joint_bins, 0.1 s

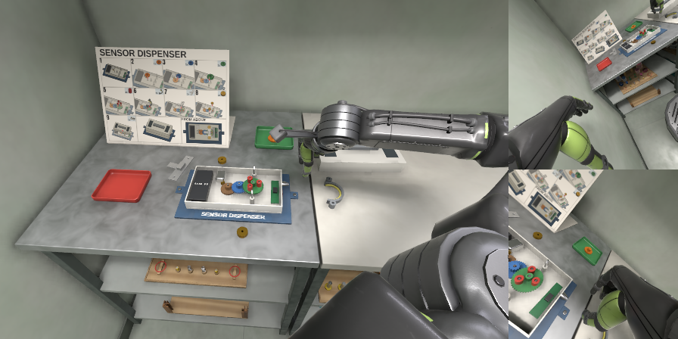R joints 103 93 -111 132 48 -76 79, 378 -415 900, 1 0 -100, 83 -56 1, 19, tips 14 22 125, 15 68 126, 6 44 75, -10 40 66, -21 39 60. L joints -18 69 70 122 107 -106 -7, 267 414 1075, 0 0 -100, -85 53 0, 96, tips 15 12 123, 21 -106 124, 4 -106 125, -13 -107 122, -28 -104 102. Torso joints 369. Base. Head -36 45. Camera 85 -48 1340, 57 -41 -71, -59 -81 0

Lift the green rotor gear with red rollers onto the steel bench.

126 125 129 126 132 142 112 20 128 131 128 128 124 128 128 128 128 128 128 128 128 128 128 128 128 128 128 128 128 128 255 128 128 128 128 128 128 128 128 128 128 128 128 128 128 128 128 128 128 128 128 128
